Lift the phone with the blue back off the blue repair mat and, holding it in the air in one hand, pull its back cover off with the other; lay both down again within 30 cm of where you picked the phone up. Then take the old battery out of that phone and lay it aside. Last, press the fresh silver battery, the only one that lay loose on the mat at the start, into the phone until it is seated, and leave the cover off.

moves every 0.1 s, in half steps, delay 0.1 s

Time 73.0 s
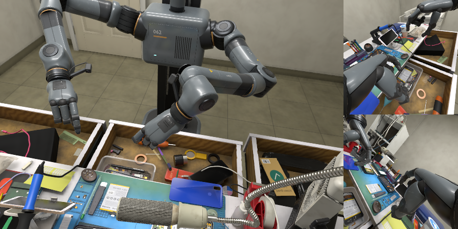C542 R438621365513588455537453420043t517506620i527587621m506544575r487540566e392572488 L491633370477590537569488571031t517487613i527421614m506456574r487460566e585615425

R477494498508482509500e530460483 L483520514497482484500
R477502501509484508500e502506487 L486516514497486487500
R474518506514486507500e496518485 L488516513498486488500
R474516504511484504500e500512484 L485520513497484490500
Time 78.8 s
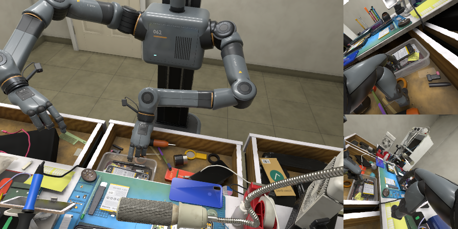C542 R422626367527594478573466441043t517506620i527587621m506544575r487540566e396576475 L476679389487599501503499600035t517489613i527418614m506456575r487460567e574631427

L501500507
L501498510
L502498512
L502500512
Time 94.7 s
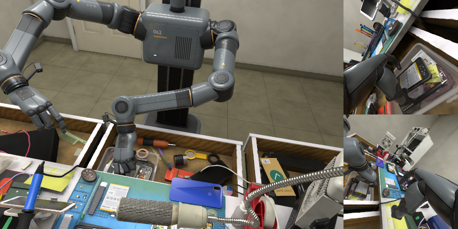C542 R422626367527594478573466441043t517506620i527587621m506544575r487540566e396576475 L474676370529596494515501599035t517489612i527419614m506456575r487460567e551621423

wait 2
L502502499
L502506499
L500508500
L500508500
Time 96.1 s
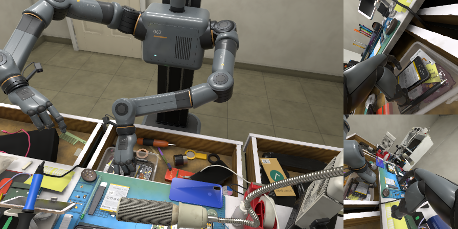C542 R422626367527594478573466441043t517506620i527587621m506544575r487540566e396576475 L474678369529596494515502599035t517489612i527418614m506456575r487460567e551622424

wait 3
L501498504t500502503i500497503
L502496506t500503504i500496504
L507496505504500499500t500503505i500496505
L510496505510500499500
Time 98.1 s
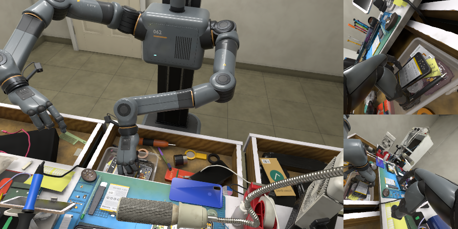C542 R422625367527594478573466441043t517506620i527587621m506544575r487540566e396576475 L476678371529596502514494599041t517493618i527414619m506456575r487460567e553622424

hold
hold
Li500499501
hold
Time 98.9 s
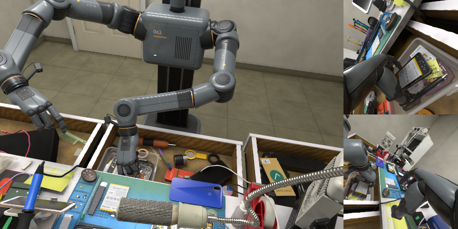C542 R422626367527594478573466440043t517506620i527587621m506544575r487540566e396576475 L476678370529596502514494599041t517493618i527414620m506456575r487460567e552622424

L500504500
L500504500i500500499
L500506500
L500506500
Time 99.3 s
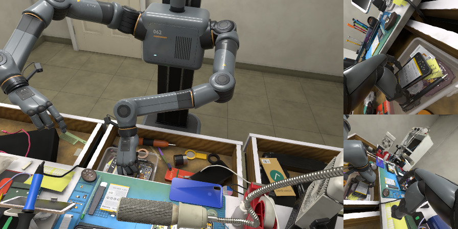C542 R422625367527594478573466441043t517506620i527587621m506544575r487540566e396576475 L476679370529596502514494599041t517493618i527415619m506456575r487460567e552622424

L500500500
Li500498501
hold
hold
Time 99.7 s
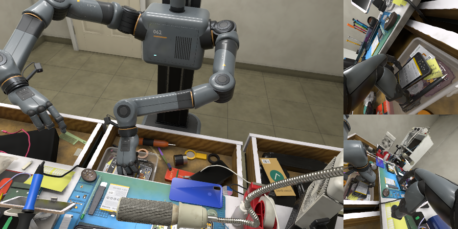C542 R422626367527594478573466441043t517506620i527587621m506544575r487540566e396576475 L476679370529596502514494599041t517493618i527415620m506456575r487460567e552622424

hold
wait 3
L501500502
L503500503
L502500506
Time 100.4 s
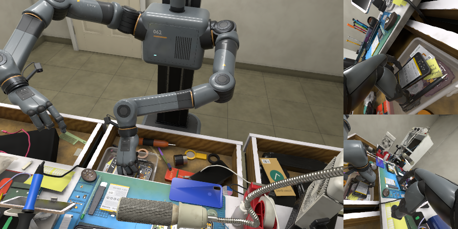C542 R422626367527594478573466441043t517506620i527587621m506544575r487540566e396576475 L476679370529596502514494599042t517493618i527413620m506456575r487460567e552622424

L501500507i500500499
L502502509
L502500509
L502500509i500501500
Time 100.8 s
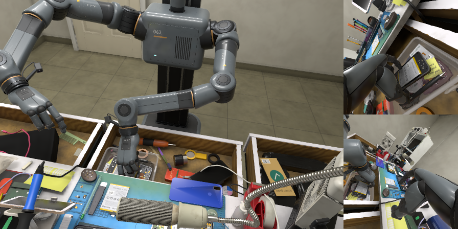C542 R422626367527594478573466441043t517506620i527587621m506544575r487540566e396576475 L477679372529596502514494599042t517493618i527412619m506456575r487460567e553623424

L501500507i500502500
L501500507
hold
Li500502501
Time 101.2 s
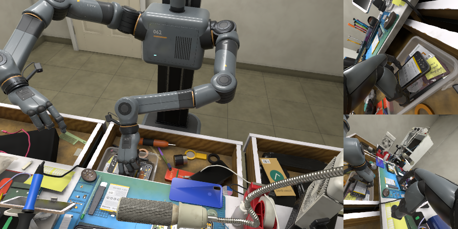C542 R422626367527594478573466441043t517506620i527587621m506544575r487540566e396576475 L477679373529596502514494599042t517493618i527413619m506456575r487460567e554623424

Li500502501
hold
Li500502500
L500496500t500496494i500505494
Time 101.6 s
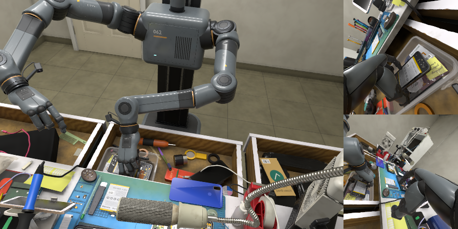C542 R422626367527594478573466441043t517506620i527587621m506544575r487540566e396576475 L477678373529596502514494599041t517493618i527413620m506456575r487460567e554623424

L500488500t500496500i499505500m500500499
L499484496502500499500t500489500i499511500m500500497r500500498
L494492492503498495500t501483497i499517496r500500497
L489502491505498490500t501482495i499518493m500500497r500500497
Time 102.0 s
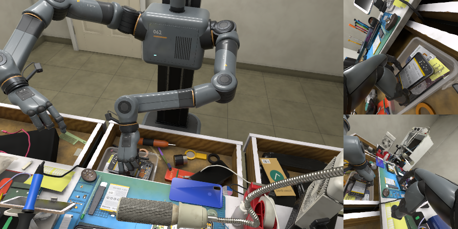C542 R422625367527594478573466441043t517506620i527587621m506544575r487540566e396576475 L477676373530595503514493599030t517486617i527422619m506456573r487460566e552622424

L487506490505498490500t500507496i501492496m500500502r500500502
L491504492505498493500t499510498i501490498
L496502495502500496500t499510496i501490496
Lt500506500i501494501
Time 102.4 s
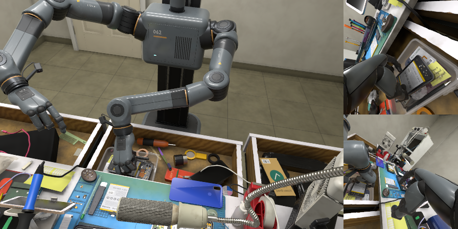C542 R422626367527594478573466440043t517506620i527587621m506544575r487540566e396576475 L474677371535593507512488599026t517483613i527424613m506457574r487460566e546621424

hold
hold
hold
hold
L500500503498500501500
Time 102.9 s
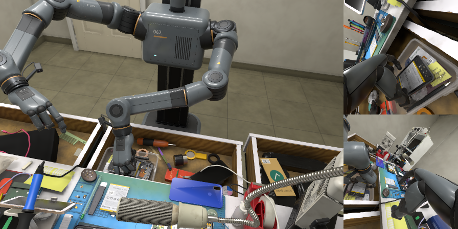C542 R422626367527594478573466441043t517506620i527587621m506544575r487540566e396576475 L474677371536593507512488599035t517489613i527418614m506456575r487460567e546621425

L501500507495500504500
L503500510492500506500
L503500510491500508500
L501502510492500506500
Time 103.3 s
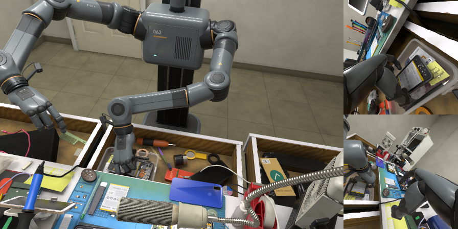C542 R422626367527594478573466441043t517506620i527587621m506544575r487540566e396576475 L475677372533594502513493599035t517489613i527418614m506456575r487460567e550622424

L501504507
L500506503498500501500
L498506501
L498506501
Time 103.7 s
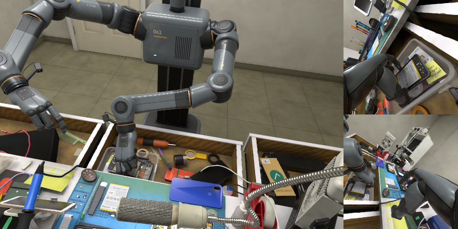C542 R422626367527594478573466441043t517506620i527587621m506544575r487540566e396576475 L474679373530595500513496599035t517489613i527418614m506456575r487460567e551623424

L500504503
L501504502
L500508500
L500500500
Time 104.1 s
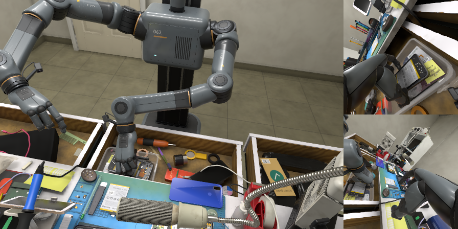C542 R422625367527594478573466441043t517506620i527587621m506544575r487540566e396576475 L474679374530595499513497599035t517489613i527418614m506456575r487460567e551624424

hold
hold
hold
hold
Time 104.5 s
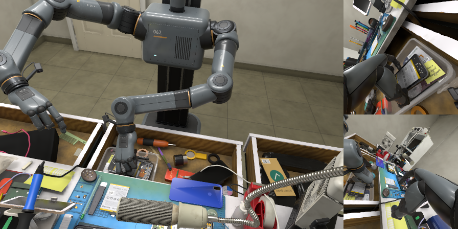C542 R422626367527594478573466441043t517506620i527587621m506544575r487540566e396576475 L474679374530595500513496599035t517489613i527418614m506456575r487460567e551624424

hold
hold
hold
Li500501499
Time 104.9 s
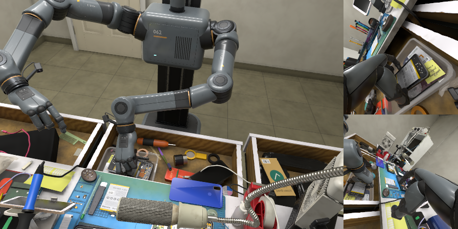C542 R422626367527594478573466441043t517506620i527587621m506544575r487540566e396576475 L474679374530595500513496599035t517489613i527418614m506456575r487460567e551624424

hold
hold
hold
hold
hold
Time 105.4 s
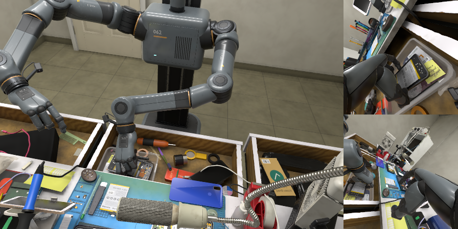C542 R422626367527594478573466441043t517506620i527587621m506544575r487540566e396576475 L474679374530595500513496599035t517489613i527419613m506456575r487460567e551624424

L500502500i500500501
hold
hold
L500504500
Li500499500
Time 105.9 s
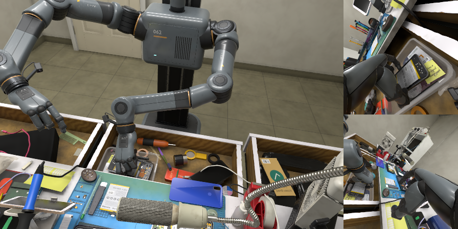C542 R422625367527594478573466441043t517506620i527587621m506544575r487540566e396576475 L474679374530595500513496599035t517489613i527419614m506456575r487460567e551624424

hold
Lt500501500
hold
hold
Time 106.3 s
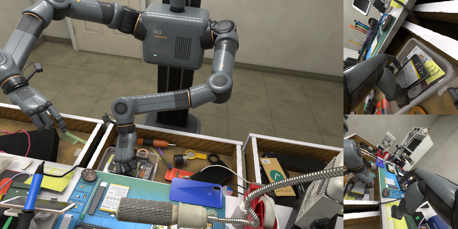C542 R422626367527594478573466441043t517506620i527587621m506544575r487540566e396576475 L474680374530595500513496599035t517489612i527418614m506456575r487460567e551624424

Lt500496495i500504495
Lt500495499i499505499r500500499
Lt501488499i499511498m500500497r500500497
Lt501486498i499515497
Lt502483496i499517494m500500497r500500497
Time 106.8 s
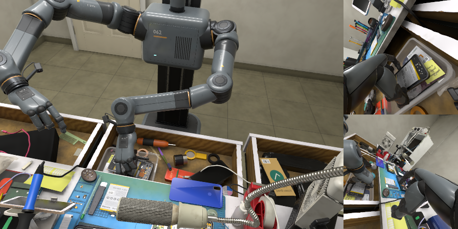C542 R422626367527594478573466441043t517506620i527587621m506544575r487540566e396576475 L474680374530595500513496599032t517487611i527420613m506456574r487460566e550624424

L501504502t502481495i499519493m500500497r500500497
Lm500500497r500500497
Lm500500497r500500497
Li498520493m500500497r500500497
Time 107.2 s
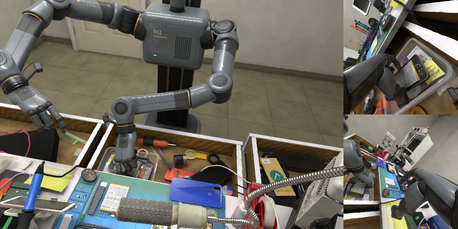C542 R422625367527594478573466441043t517506620i527587621m506544575r487540566e396576475 L474680374530595499513497599032t516486611i527420613m506456570r487460562e551624424

hold
Lm500500497r500499497
hold
hold
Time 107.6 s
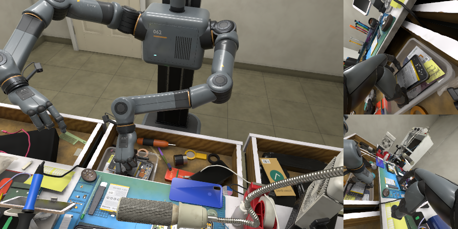C542 R422625367527594478573466441043t517506620i527587621m506544575r487540566e396576475 L474680374530595499513497599032t516486611i527420613m506456566r487459558e551624424

Lm500499498r500499499
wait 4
L500498500
L502494499t504481496r500499500
L502492499
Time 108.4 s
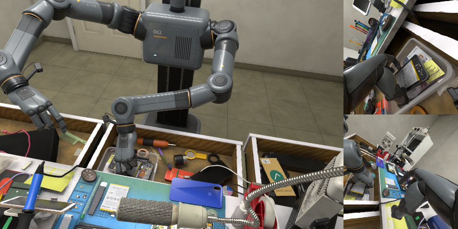C542 R422626367527594478573466441043t517506620i527587621m506544575r487540566e396576475 L474679374530595500513496599032t515486611i527420613m506455564r487458557e551624424

L500486500
L498482501
L500480500
L500480500
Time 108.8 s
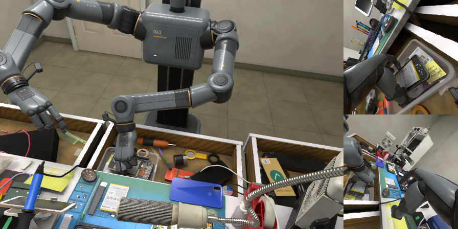C542 R422625367527594478573466441043t517506620i527587621m506544575r487540566e396576475 L474677374530595500513496599032t516487611i527420613m506455564r486457557e551622424

L500480500
L500486500
hold
hold
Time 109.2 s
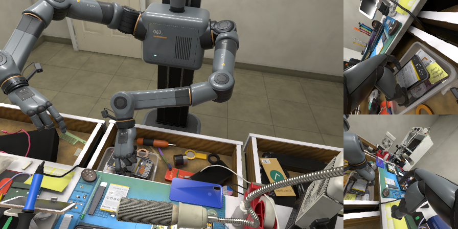C542 R422626367527594478573466441043t517506620i527587621m506544575r487540566e396576475 L474674374530595500513496599032t516487611i527420613m506455564r486457557e551621424

hold
L502478499496500498500
L502456499495502497500
L500446500495504497500t504480495
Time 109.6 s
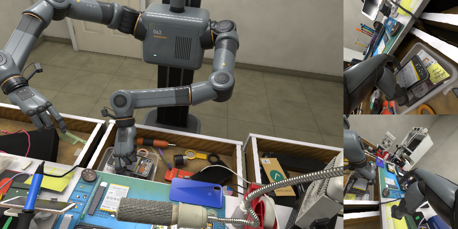C542 R422626367527594478573466440043t517506620i527587621m506544575r487540566e396576475 L474669373531595497513498599032t516487611i527420613m506455564r486457557e551620423

L500444500495504497500
L502440499492504496500e505468493
L503442497492506496500
L506448492495512497500
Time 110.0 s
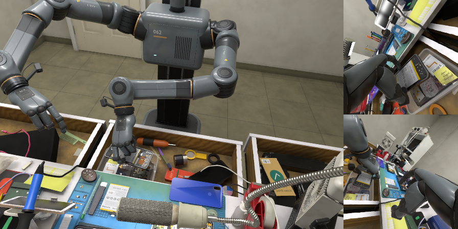C542 R422626367527594478573466441043t517506620i527587621m506544575r487540566e396576475 L475657373534594491517503598032t517487611i527420613m506455564r486457557e552614422

L508454485496520498500
L512468477499528498500
L515482471499534498500
L518488469500536500500
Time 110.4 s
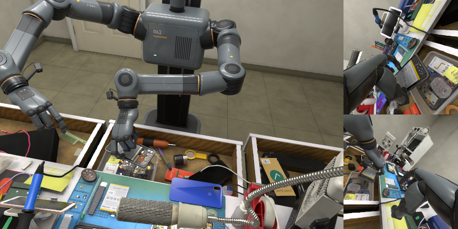C542 R422626367527594478573466441043t517506620i527587621m506544575r487540566e396576475 L477649368532593483536505593032t517487611i527420613m506455564r486457557e559610421

L520488468500536500500
L518488469500536500500e549490503
L518488469500538500500e548490504
L518486469500538500500e544492505
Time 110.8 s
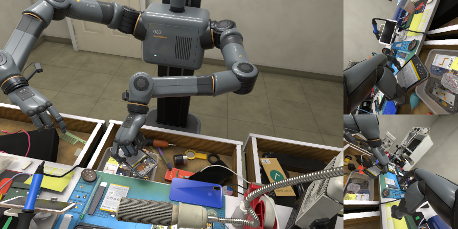C542 R422626367527594478573466441043t517506620i527587621m506544575r487540566e396576475 L481647360527593474561505579032t517487611i527420613m506455564r486457557e570608421

L518488469501536502500e538490505
L518490469501536502500
L517494467500536500500
L517498467500536500500
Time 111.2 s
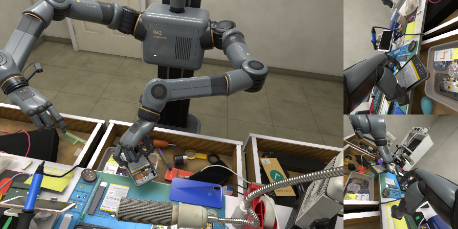C542 R422626367527594478573466440043t517506620i527587621m506544575r487540566e396576475 L484645353518593468581504559032t517487611i527420613m506455564r486457557e576607422

L517502467500536500500
L515504469500536500500
L515504469500536500500
L515504469500536503500
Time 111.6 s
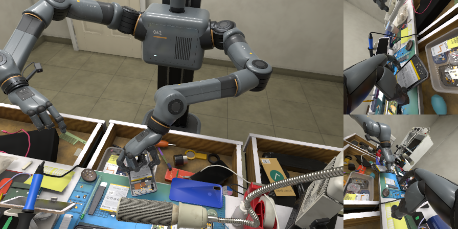C542 R422626367527594478573466440043t517506620i527587621m506544575r487540566e396576475 L488646346509593465594504534032t517487611i527420613m506455564r486457557e579606422

L515506469501536502500
L515506469500536500500
L514506470499534498500
L509514477499528498500
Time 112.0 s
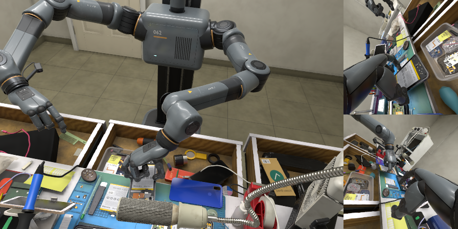C542 R422626367526594478573466440043t517506620i527587621m506544575r487540566e396576475 L490648339499593464600504508032t517487611i527420613m506455564r486457557e575607422

L506522482500518500500
L504528489500508500500
L502526493
L500516497
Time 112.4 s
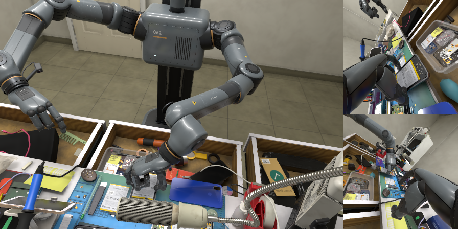C542 R422626367527594478573466440043t517506620i527587621m506544575r487540566e396576475 L491653336496593464600505500032t517487611i527420613m506455564r486457557e571610421

hold
hold
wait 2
L500500500
L500504500500502497500
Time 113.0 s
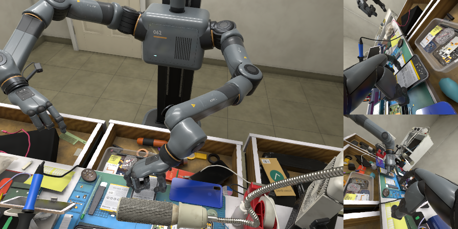C542 R422626367527594478573466440043t517506620i527587621m506544575r487540566e396576475 L491654336496593464600505500032t517487611i527420613m506455564r486457557e571611421

L498508501
L498508501
L501508502
L501508502
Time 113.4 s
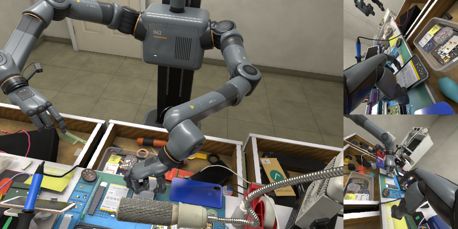C542 R422626367527594478573466440043t517506620i527587621m506544575r487540566e396576475 L491656336497593464600503499032t517487611i527420613m506455564r486457557e570611421

L500506500
L500506500
L500506500
L501506502
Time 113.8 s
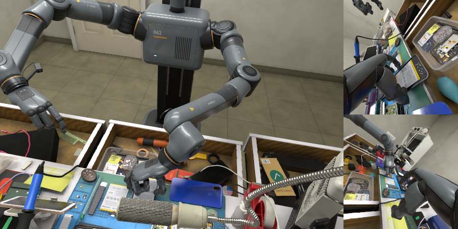C542 R422626367527594478573466441043t517506620i527587621m506544575r487540566e396576475 L491658336497593464600503499032t517487611i527420612m506455564r486457557e570612421

L501508502
L500498500
L500498500
hold
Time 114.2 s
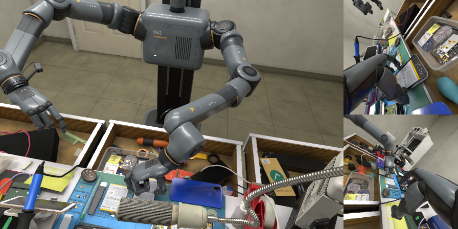C542 R422626367527594478573466440043t517506620i527587621m506544575r487540566e396576475 L491658336496593464600504499033t517487611i527420612m506455564r486457557e570612421

hold
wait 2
R516506507501508502500 L501500502500502497500
R537514513504516502500e485498529 Lt503485497i499515495
R557522520504526502500e484492537 L501500502500500500500t501495499i500505499
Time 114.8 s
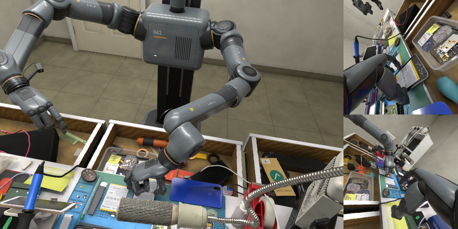C542 R425627368525594478570467437043t517506620i527587621m506544575r487540566e395576478 L491658336497593464600502498033t517487611i527420612m506455564r486457557e569612421

R563526522505530503500e489486536 Lt500500499i500501500
R544514515504520502500e500480518 L500500500
R517502504500506500500e510474505 Lt500499500
Re514472498
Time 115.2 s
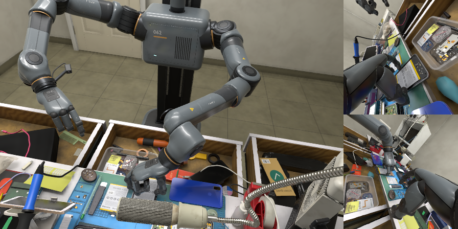C542 R435630371520595477560469426043t517506620i527587621m506544575r487540566e394573483 L491658336497593464600503498033t517487611i527420612m506455564r486457557e569612421

Re517472496
R504502502500502500500e516474497 Lt499500502i500499502
R530514511503514500500e506484508 Li500498502
R561526522505528503500e500488513 L500498500
